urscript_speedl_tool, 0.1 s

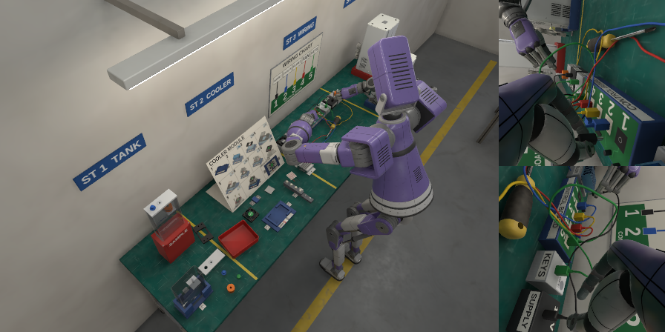R 536 1346 1636, -36 68 63, -88 -3 -47, 11, tips 15 29 125, 15 65 126, 7 43 74, -10 40 66. L 313 1360 1449, -33 70 63, -86 5 -51, 0, tips 15 -36 124, 16 -57 125, 7 -45 63, -10 -43 55. Base. Camera 1454, 0 78 63, 100 1 0

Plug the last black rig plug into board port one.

speedl(in_tool([-0.004, 0.001, -0.012, 0.00, 0.00, 0.00]), a=5) # right
rq_move(227) # right
set_thumb([0.000, 0.000, 0.000]) # right
set_index([0.000, 0.000, 0.000]) # right
set_middle([0.000, 0.000, 0.000]) # right
set_ring([0.000, 0.000, 0.000]) # right
speedl(in_tool([0.009, 0.002, 0.009, 0.00, 0.00, 0.00]), a=5) # left
rq_move(255) # left
set_thumb([0.000, 0.000, 0.000]) # left
set_index([0.000, 0.000, 0.000]) # left
set_middle([0.000, 0.000, 0.000]) # left
set_ring([0.000, 0.000, 0.000]) # left
set_base([0.000, 0.000, 0.00])
